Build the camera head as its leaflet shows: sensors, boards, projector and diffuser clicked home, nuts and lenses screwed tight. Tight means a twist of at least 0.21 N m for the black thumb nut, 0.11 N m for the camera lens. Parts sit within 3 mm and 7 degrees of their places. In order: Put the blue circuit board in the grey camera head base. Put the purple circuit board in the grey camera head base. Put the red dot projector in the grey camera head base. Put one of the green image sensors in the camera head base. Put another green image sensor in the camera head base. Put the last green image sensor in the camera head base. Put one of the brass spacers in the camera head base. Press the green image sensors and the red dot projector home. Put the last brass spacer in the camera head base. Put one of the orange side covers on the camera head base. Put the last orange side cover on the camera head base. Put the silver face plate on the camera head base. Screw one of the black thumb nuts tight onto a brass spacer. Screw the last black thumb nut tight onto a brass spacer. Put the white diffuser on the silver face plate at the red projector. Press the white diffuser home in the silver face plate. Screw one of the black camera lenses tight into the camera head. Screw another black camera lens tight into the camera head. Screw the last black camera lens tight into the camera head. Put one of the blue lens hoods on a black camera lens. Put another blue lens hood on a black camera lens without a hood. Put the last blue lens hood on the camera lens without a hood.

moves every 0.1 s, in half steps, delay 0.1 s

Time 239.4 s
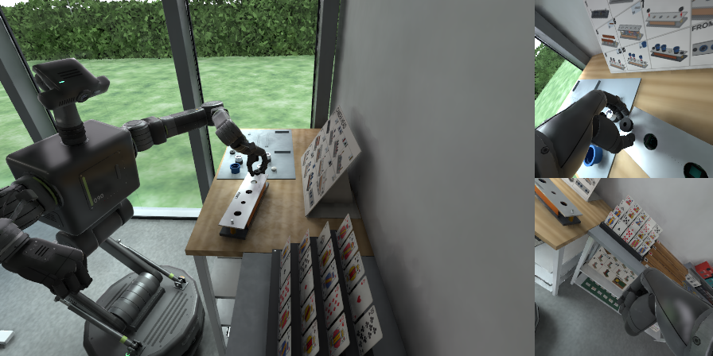C533 R398620338500600500600500499000t521544580i517548625m506543574r490540566l478539559e309602305 L485643482500600500426500432033t515477624i524430625m507430625r490460566l479461560e438602539

L498498501500514500500t500496500i499501500m500502500
L498500501500520500500t501485496i499506498m499506497r500500498l500499498
L498500501500532500500t502475491i498510497m499511495r500500497l500500497
L501498502500546500500t503471488i498514496m499515494r500500497l501500497
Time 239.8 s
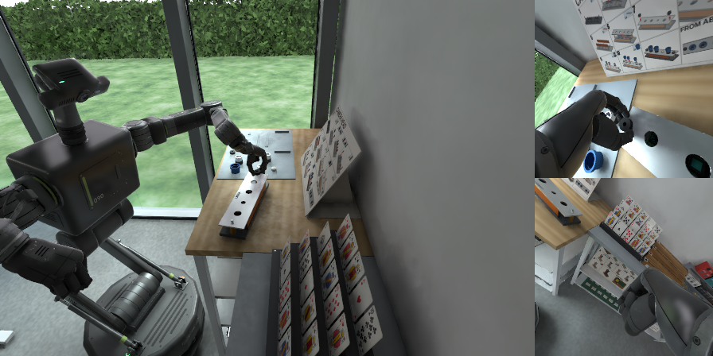C533 R398620338500600500600500499000t521544580i517548625m506543574r490540566l478539559e309602305 L485644482500600500415500447020t516470624i523436624m506435624r490460564l479461557e436603542

L501498502500570500500t503469487i498514496m500515494r500500497l501500497
L501498502500594500500t502469486i498514495m500515493r500500497
L501498502500606500500r500500497l500500498
L501498502497610499500r500500497l500500498
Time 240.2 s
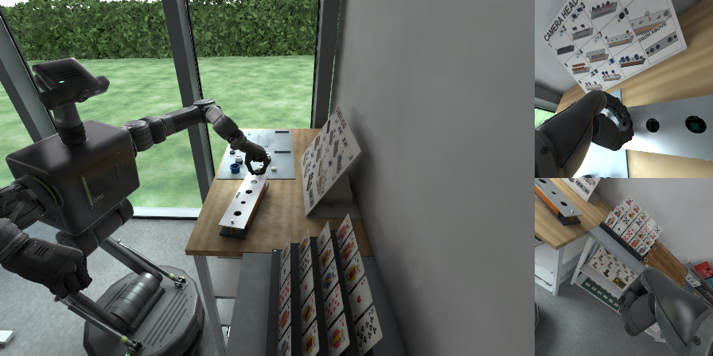C533 R397620338500600500600500499000t521544580i517548625m506543574r490540566l478539559e309602305 L485644482499600501400499498019t516470624i523436624m506436624r490460561l479461555e425603552

L501498502497604499500l500500498
L503498501497600499500m500514494r500499498l500499498
L503498501499596498500
L503498501497596499500t501470487r500499498l500499499e502496499
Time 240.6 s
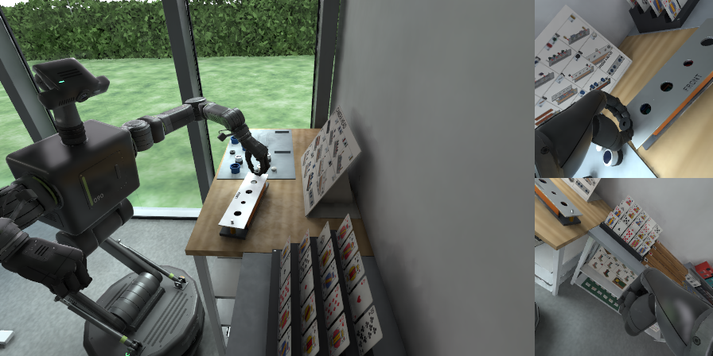C533 R397620338500600500600500499000t521544580i517548625m506543574r490540566l478539559e309602305 L485644483500600501422499563019t516469624i523436624m506436624r490459558l479460552e417604558

L502498499498596501500
L504498498498600501500
L504498498500604500500r499499499l500499499
L504498498497606499500
